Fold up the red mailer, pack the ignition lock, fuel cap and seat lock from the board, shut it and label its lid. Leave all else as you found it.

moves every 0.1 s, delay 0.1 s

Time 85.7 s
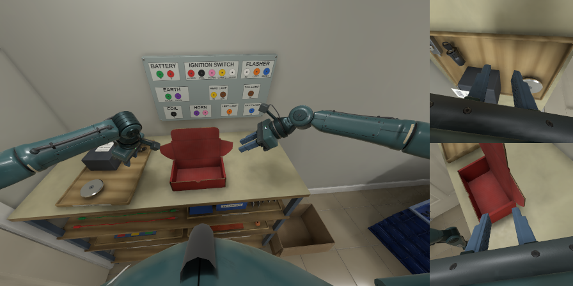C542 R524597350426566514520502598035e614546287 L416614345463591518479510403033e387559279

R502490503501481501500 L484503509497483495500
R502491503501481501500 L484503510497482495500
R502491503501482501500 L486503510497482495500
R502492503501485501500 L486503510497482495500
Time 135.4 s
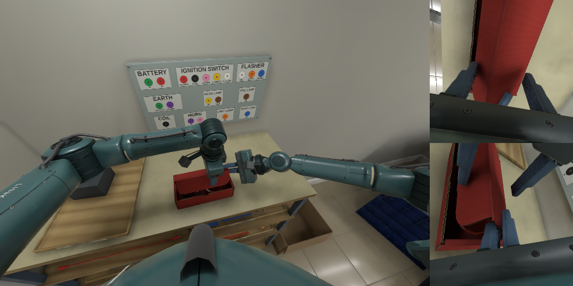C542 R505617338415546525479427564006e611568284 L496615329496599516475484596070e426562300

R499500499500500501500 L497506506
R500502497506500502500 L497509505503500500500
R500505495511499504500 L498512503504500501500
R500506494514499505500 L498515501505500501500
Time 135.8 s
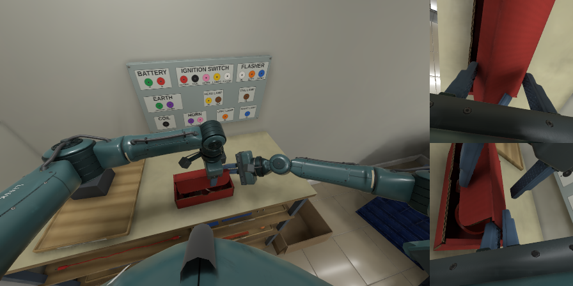C542 R505617338414543528481422559006e611570283 L496617329496599517476483596071e426563300

R500507493515499504500 L499514500506500501500
R500506494513499503500 L499511497507499502500
R500504495509499503500 L500506493508499502500
R500503496 L502501488509500502500
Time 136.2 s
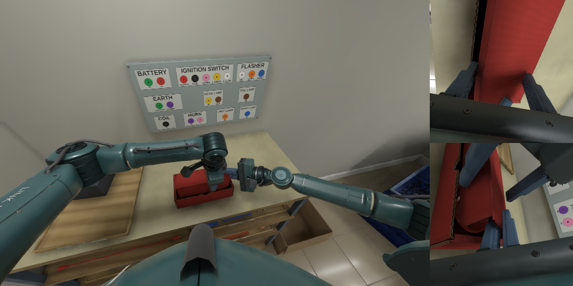C542 R505620336412532535485411543006e612582273 L496622328494597522476477594070e426566299

R500502498501499500500 L503498486509500502500
L502501489506500501500
L501504494
L501504497
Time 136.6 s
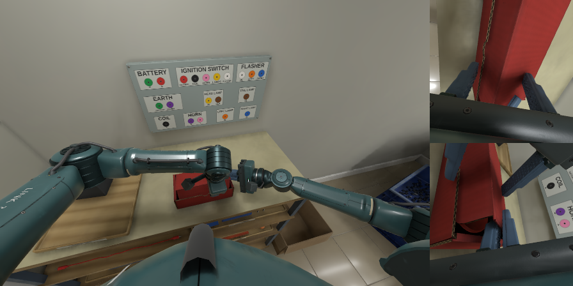C542 R505620336411529536486409540006e611585271 L498622323492594533477466591070e427567299

hold
hold
R500501499
R500501499499500500514
hold
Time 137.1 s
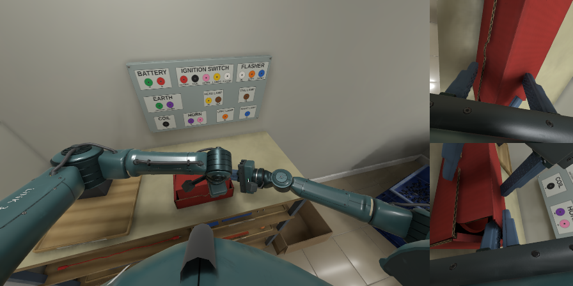C542 R505620336411529536486409539006e611586270 L498622323491594534477465591070e427567299

hold
hold
R502500500
R510496496
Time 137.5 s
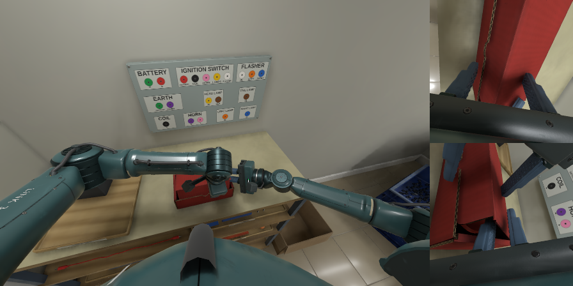C542 R505620335411529536486409540020e611585271 L498622322491594534477465591070e427567299

R521492492
R532487489e522486478
R536484490501500500500 L500502499
R530481507503501499500 L500505498
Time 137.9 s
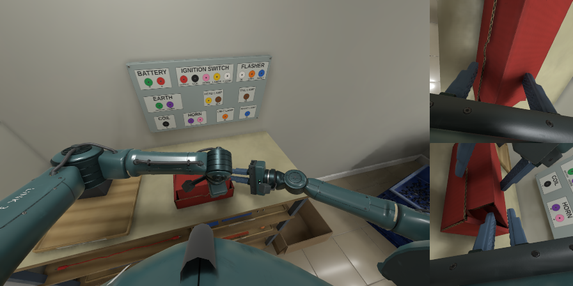C542 R515616331412530536486409540020e617582265 L498622322491594534477465591070e427567299

R520479529505502498500 L501509497
R511479546507504497500 L501514496e501503499
R507479552507504497500 L501516496
R506479553507504497500e487497527 L500516498
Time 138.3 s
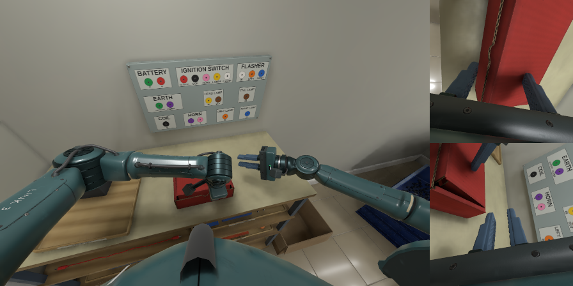C542 R523608342414529541485407534020e620577265 L498625321492594534477465591070e428568299

R505479552507504498500e486497527 L500515498
R504483544506504498500 L500509499
R503487535505504498500 L500508498
R502493520
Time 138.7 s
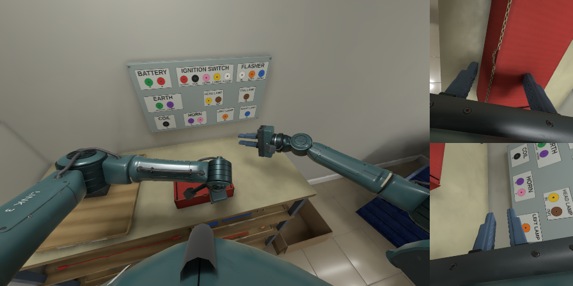C542 R525599365418528549483405525020e614577276 L498629321492593535477464590071e428570299

L500505498
L499490497
L497473495496501500500
L491463490495504499500
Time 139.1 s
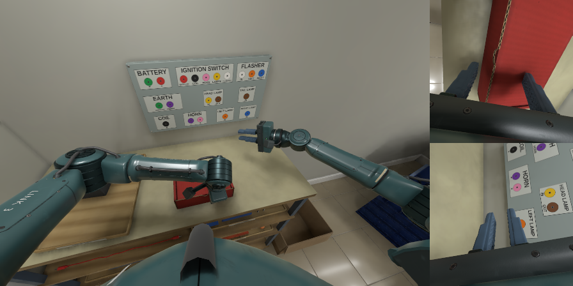C542 R526598368418528551482405524020e612576278 L498626320492594534477465591070e428569298

L485464483494507499500
L480468479493509499500
L480471478492509499500
L483477482493507499500
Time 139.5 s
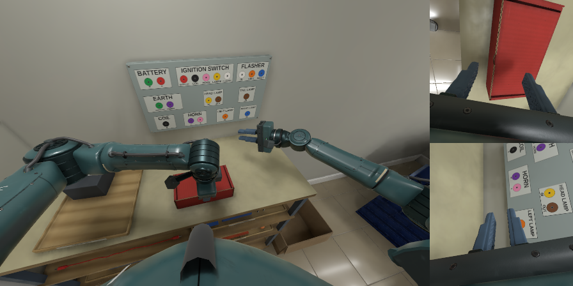C542 R526598368418528551482404524020e612576278 L492613314495596528485472595070e419562298

L488484487495505499500
L494492493
L498497498499501500500
hold
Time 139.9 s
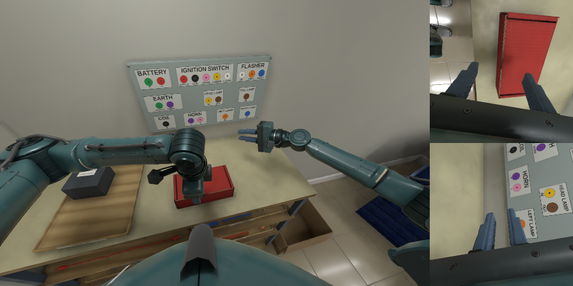C542 R526598368418528551482404524020e612576278 L487605308499598521492479598070e413559297

hold
B500500501
B500502507
B501506519
B501510533
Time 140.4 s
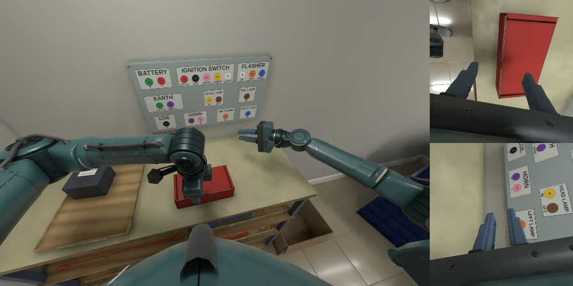C542 R526598368418528551483404524020e612576278 L486605308499598521493479598070e412559297

B501514546
B501517557
B502519565
B502521571
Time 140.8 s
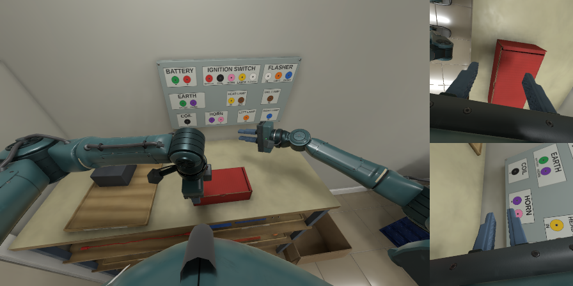C542 R526598368418528551483404524020e612576278 L486605308499598521493479598070e412559297

B502522573
B501523574
B501522573
B501520568
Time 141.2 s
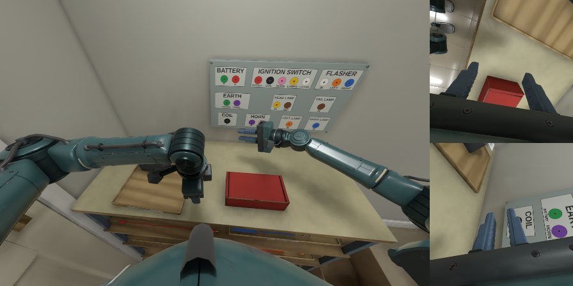C542 R526598368418528551482404524020e612576278 L487605308499598520493479598070e412559296

B502517560
B502515550
B501512538
B500507525
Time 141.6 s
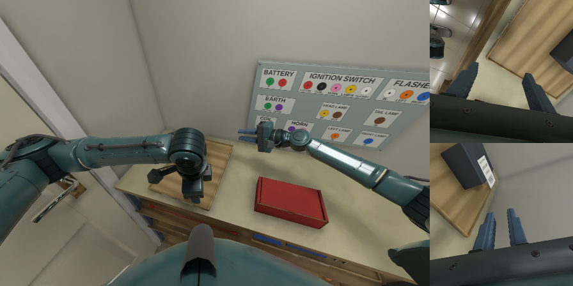C542 R526598368418528551482405524020e610576280 L487605308499598521493479598070e410559295

B500503512
hold
hold
hold
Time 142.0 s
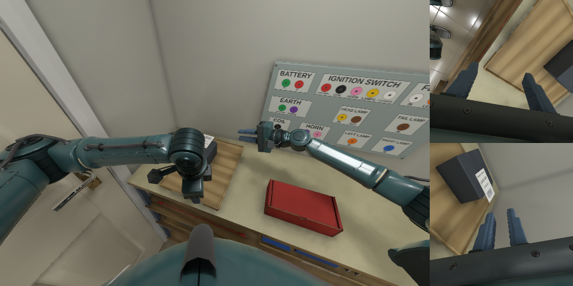C542 R526598368418528551482404524020e612576278 L487605308499598521493479598070e412559297

hold
R490507507500500500504 L504501500500502496460
R480516516 L508502500499504492460
R470524523 L510504500499506488460
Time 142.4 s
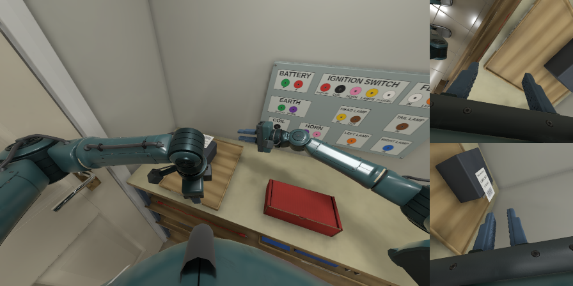C542 R524599369418528551482404524020e610577279 L487605308501598521494480598065e412559296

R465528527 L513504500499508485460
R464528528 L514504500499509484460
R467526528 L515504499499509484462
R474522524e459509516 L515504499499508484500
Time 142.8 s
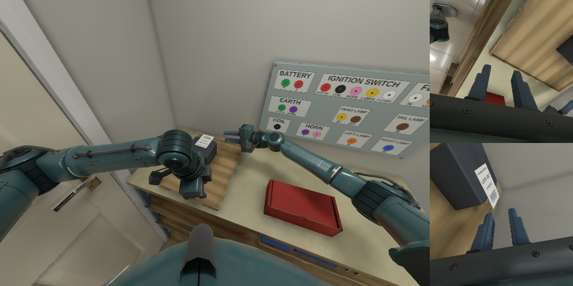C542 R510610380418528550483404524024e593586288 L493607308523596518500482598029e406564292

R482517518e468504512 L515503499499508484500
R491509510e482502506 L514503499499509484500
R497503503e495500502 L514503499499509484500
L514503499499508484500
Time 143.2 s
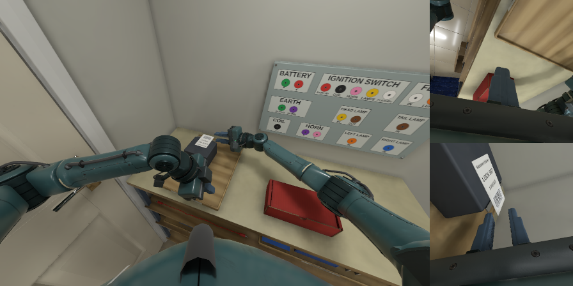C542 R502617388418528551482404524024e579589293 L499608308547588512509482598000e400570286

L514502498499508484500
L511501499499507487500
L508501500499505490500
L504501500
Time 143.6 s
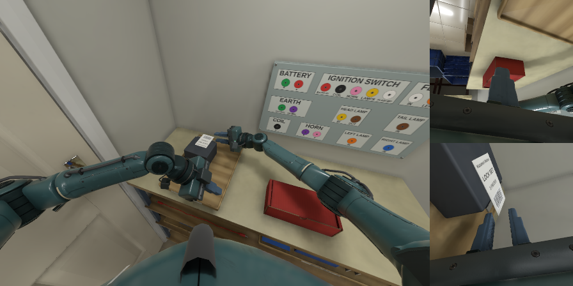C542 R502617388418528551482405524024e579589294 L504609307564576504516481597000e398576281

L501500500500501498500
hold
hold
R497502503
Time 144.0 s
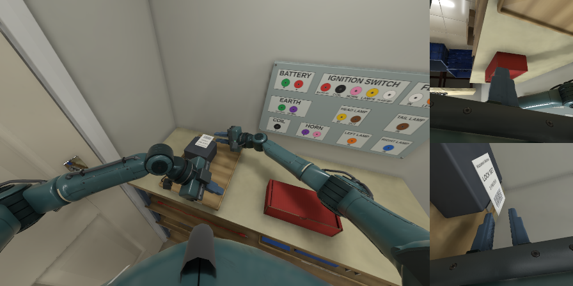C542 R502617388419528551482405524024e579589294 L506609307570572501518481596000e397577280

R492503506
R487505509
R485506510
R487505510501500500500
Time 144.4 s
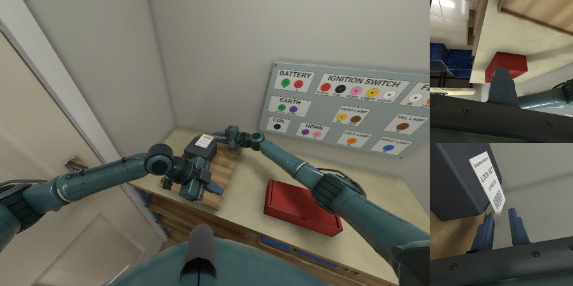C542 R498618390418528551482405524024e574589295 L506609307570572502518481597000e397577280

R490504507
R494503503
hold
hold
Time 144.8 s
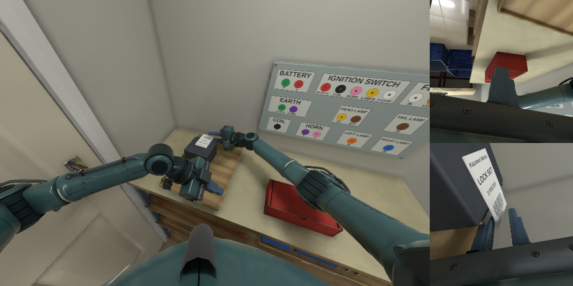C542 R494620393418527551482404523024e566588297 L506609307570572502518481596000e397577280

hold
hold
R500500500500499500476
hold
hold
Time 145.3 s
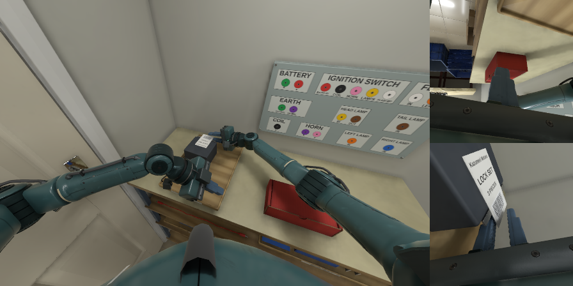C542 R494620393418527550482404523015e566588297 L506609307570572502518481596000e397577280

hold
hold
hold
hold
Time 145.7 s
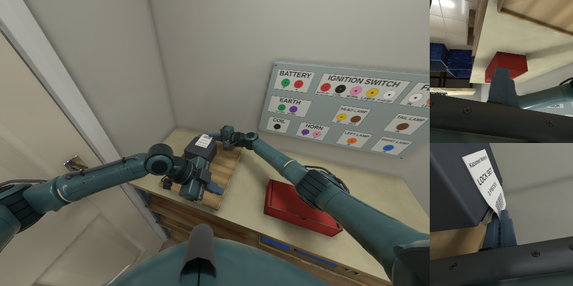C542 R494620393418527550482404523001e566588298 L506609307570572502518481596000e397577280

hold
R501500501
R501498501
R501496502
R502494503
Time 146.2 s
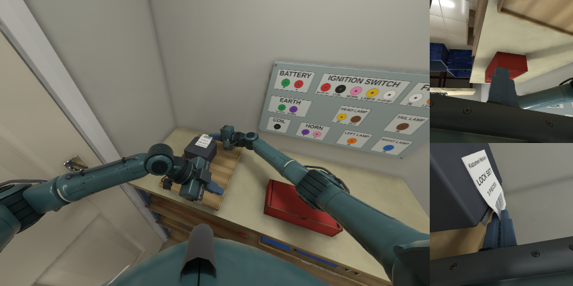C542 R494620393418527550483404523001e566588298 L506609307570572502518481596000e397577280

R501491503
R500486501
R499483499
R499485498
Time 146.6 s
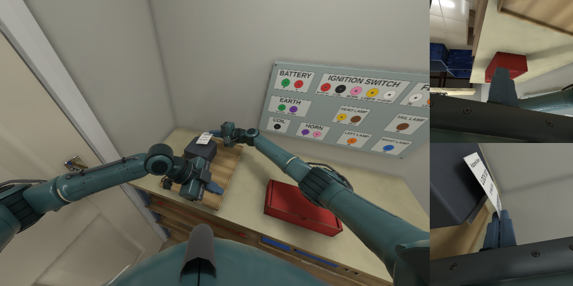C542 R494615394418527550482404523000e568586298 L506609307570572501518481596000e397577280

R500489499
R500494500
R500498500
hold
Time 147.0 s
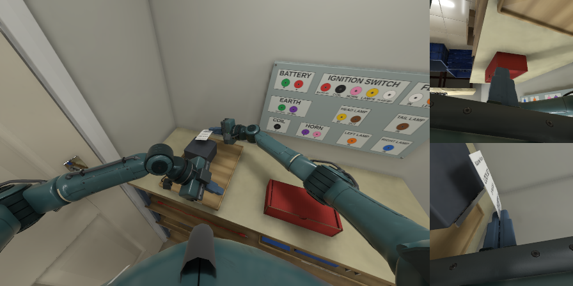C542 R494611394418527550482404523000e571585299 L506609307570572502518481596000e397577280

hold
hold
hold
Re495505497
Re492510495
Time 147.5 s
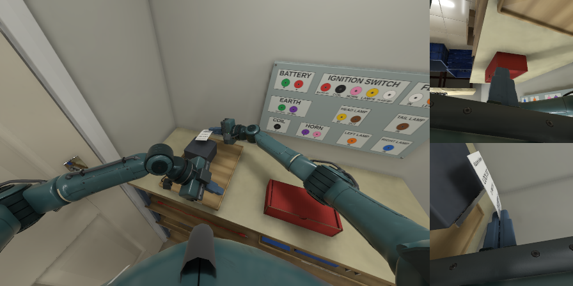C542 R494611394418527550482404523000e571585299 L506609307570572502518481596000e397577280

Re490511494
Re490510495
R502499499500502499500e495510493
R510499491500505498500
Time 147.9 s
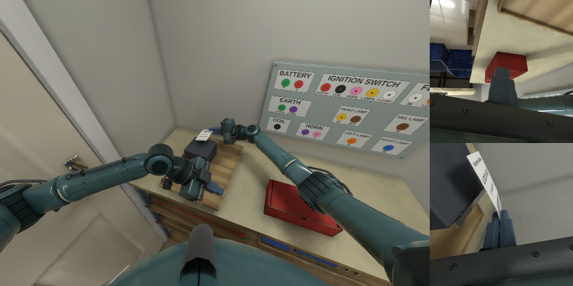C542 R494611394418528550482404523000e567589296 L506609307570572501518481596000e397577280

R519498481500509497500
R525498473499512496500e547510475
R526497468499513496500e543510471
R526496466500514496500e532516466
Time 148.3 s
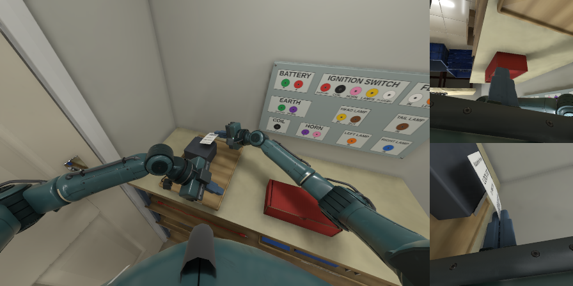C542 R501610387426531560481405526000e580594289 L506609307570572501518481596000e397577280

R528495466500514496500e520522460
R531494465500515495500
R535495463500517495500
R537495461500518495500
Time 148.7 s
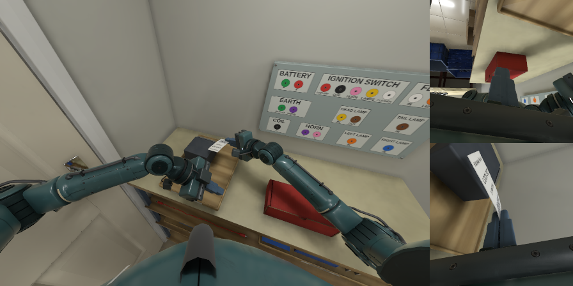C542 R515608369445536575480407530000e590602272 L506609307570572501518481596000e397577280

R537495461500518494500
R538496461500518494500e497517452
R539497461501519495500
R539499461502519495500
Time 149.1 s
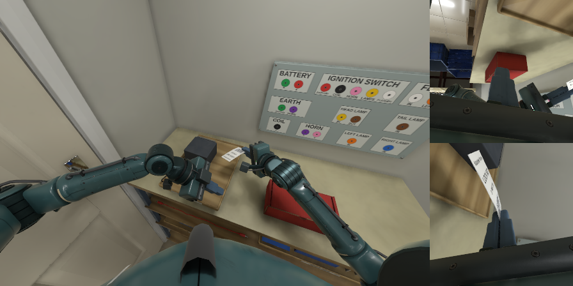C542 R531606352469539587481408535000e592610251 L506609307570572501518481597000e397577280

R539502463503518495500
R539505465505518495500 L504500501
R539507467506518496500 L512500503
R539508467507518496500 L523499507
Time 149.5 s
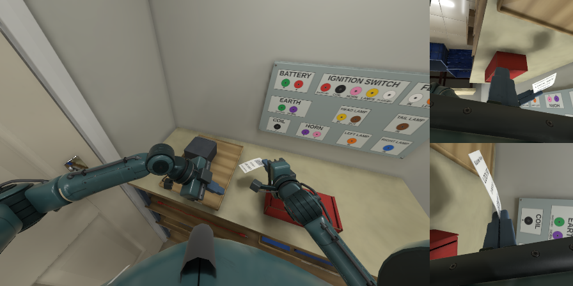C542 R548606336495534594484407533000e590613228 L507609307570572501518481596000e398577280

R539508467507517496500 L534499511
R539508467507517496500e464488440 L541498514
R539508467507518496500e455486444 L544498515
R538507466507518496500 L543498514
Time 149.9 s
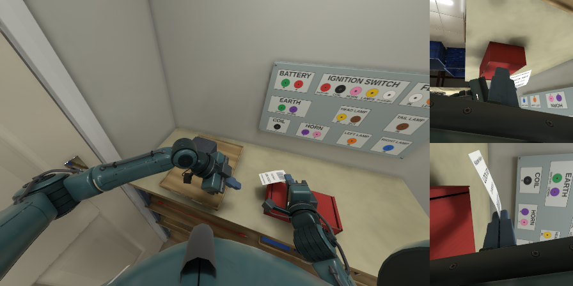C542 R564609321521524595487405527000e579609202 L522608312570572501518481597000e410579288

R538506466508517495500 L543498514
R536506467507516495500e454481469 L540497514
R529506473505513497500e472485481 L531498511
R520503481504509498500e489491490 L521499507
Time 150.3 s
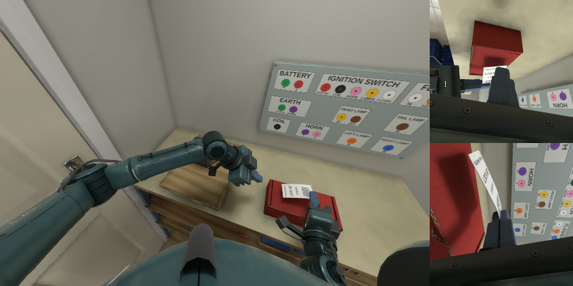C542 R578612308542513590487403521000e558601184 L538607318570572501518481597000e429578295

R509501491503505499500e497496496 L510499503
hold
hold
R500500500
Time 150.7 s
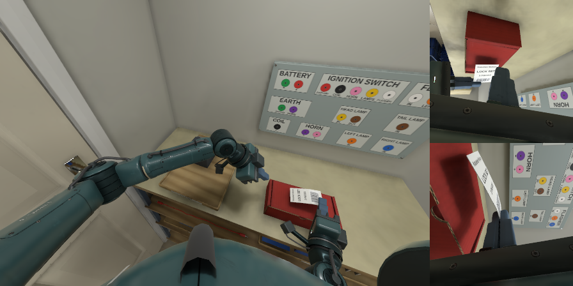C542 R583613303549509587487402518000e556599181 L544607319570572501518481597000e435577296

R501503500 L504502499
R501509501 L513506496
R502514502 L525511492
R502516502 L535516490
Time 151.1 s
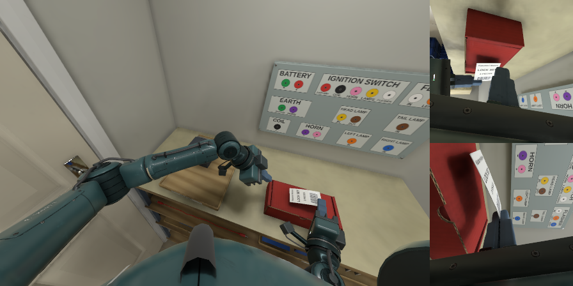C542 R583615304549509586487402518000e556599181 L548609318570572501518481597000e437578296

R501514502 L541518488e536504497
R500508501 L540521487e537504495
L533522489501499500500
L520522493
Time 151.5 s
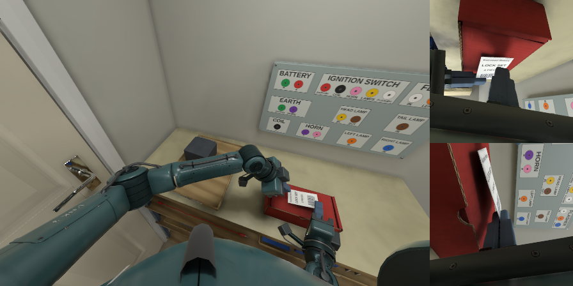C542 R584620304550509586487402518000e557600183 L563616313570572501518481597000e451580294

R500500500 L510521497
L504515500500500500500
L500510500
hold
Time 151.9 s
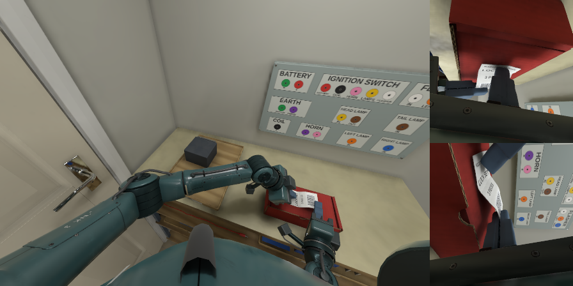C542 R584620304549509587487402518000e557600183 L569623312570571502517480597000e458583292

L498509500
hold
hold
R502500500500500500512
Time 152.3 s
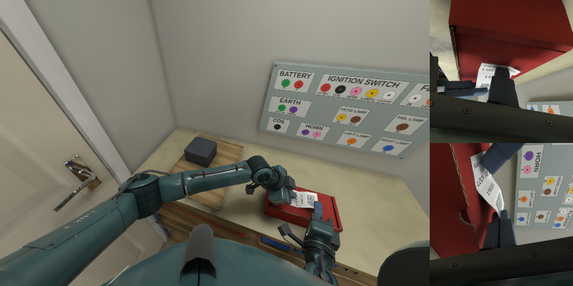C542 R584620304549509587487402518000e557600183 L569623312571570502517480596000e458583291

hold
hold
hold
R501499497
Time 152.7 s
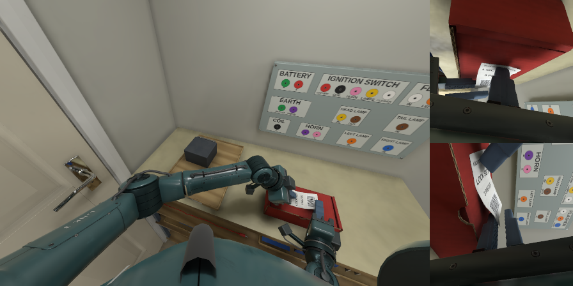C542 R584620304549509587486402517013e558600183 L569623312571570502517480596000e458583292

R503496491
R512494486
R528492488
R542491493
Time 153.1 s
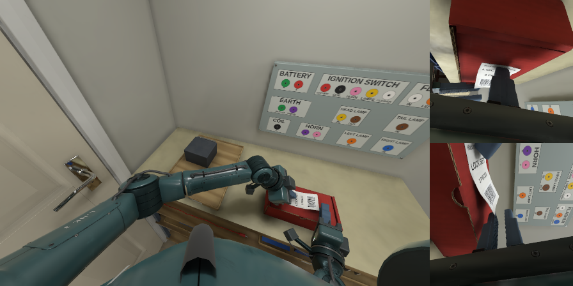C542 R588618300549509587487402518013e559597180 L569623312571570502517480596000e458583292

R551491498
R545493502
R525497502 Le500492505
R508500501 Le500486508
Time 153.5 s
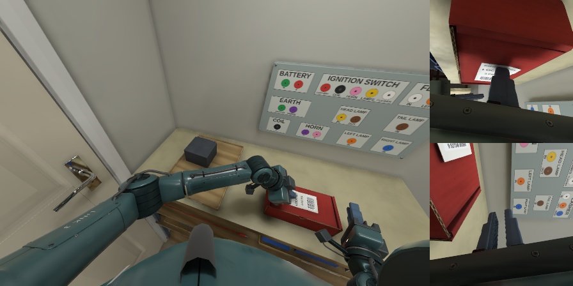C542 R607614300549509587487402517013e570594178 L569623312571570502517480596000e457583292

R505500500 L499506500
R517499501 L500500500
R524498502 L504495498
R516498501 L514493494
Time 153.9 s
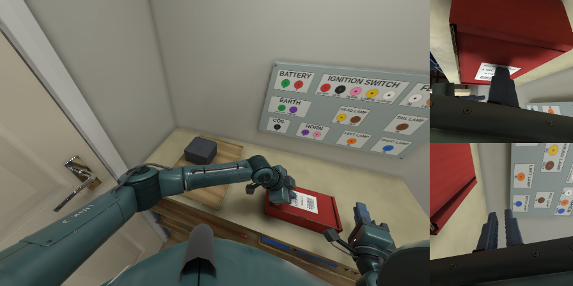C542 R612614300549509587487402518013e573594179 L569623311570571502517481597000e457579294

L520497492
L514506494
L505511498
L501507501
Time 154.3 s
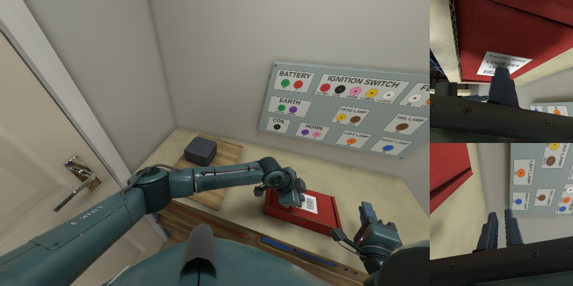C542 R614614300549509587487402518013e576593179 L575623309570572502517481597000e463579292

L502503500
L506496498
L512492496
L517494494
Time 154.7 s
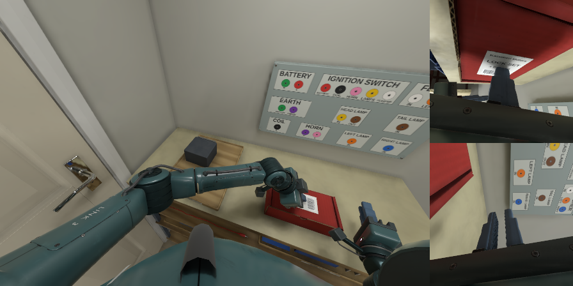C542 R614614300549509587487402518013e576593179 L577622308570572502517481597000e465579292

L516502494
L510509496
L503510499
L500506500
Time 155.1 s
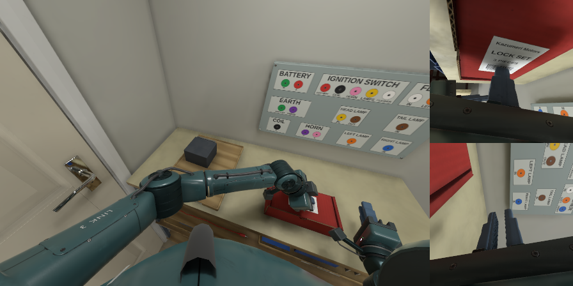C542 R614614300549509587487402518013e576593179 L583623306570572502517481597000e471578290

hold
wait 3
R501501501
hold
R501501500
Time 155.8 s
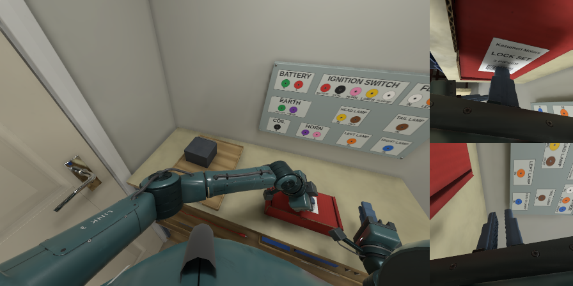C542 R614614300549509587487402518013e576593179 L583623306570571502517480596000e471579290

hold
hold
R501500500499500500538 L498494501500500501540
L494481502500500501540
L485468505500500501540e483484515
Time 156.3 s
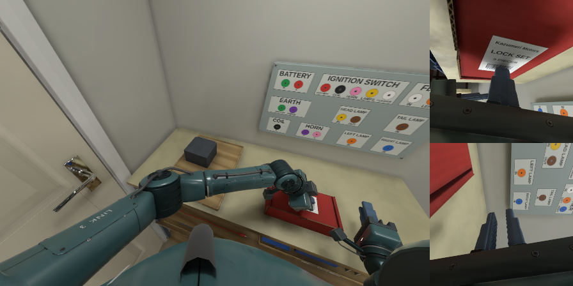C542 R615614300549509586487403518016e576593179 L582623306570571502517480596000e471578290

R499500500 L474464509500500501540
L465469513499500500534
L458477516
L455481517
